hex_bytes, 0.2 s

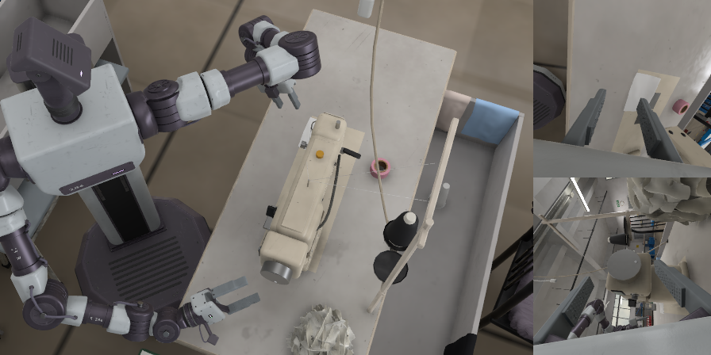R -31 1488 416, 92 -22 34, 26 96 -10, 104. L 86 1579 1034, 40 91 -14, 85 -42 -32, 51. Camera 2419, 1 90 44, 100 -1 0

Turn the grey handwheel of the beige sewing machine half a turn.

7FF7F87E97F78078040008027FE7FF800800800821
